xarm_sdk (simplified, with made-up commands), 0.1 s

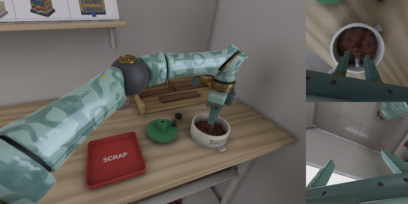R 207 -580 1108, 0 0 -100, 0 100 0, 110. L 641 125 962, 0 0 -100, 100 4 0, 33. Base. Head 37 33. Camera 179 53 1298, 67 50 -54, 60 -80 0
right.set_servo_cartesian([207.3, -580.0, 1107.8, -179.9, -0.1, -180.0])
right.set_gripper_position(850)
left.set_servo_cartesian([641.0, 125.4, 961.6, 179.9, 0.1, 92.2])
left.set_gripper_position(253)
base.move(0.0, 0.0, 0.0)
head.move(36.6, 32.8)

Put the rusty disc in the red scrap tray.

right.set_servo_cartesian([207.2, -579.8, 1107.9, -179.9, 0.0, -180.0])
left.set_servo_cartesian([640.9, 126.1, 933.0, 179.7, 0.1, 92.2])
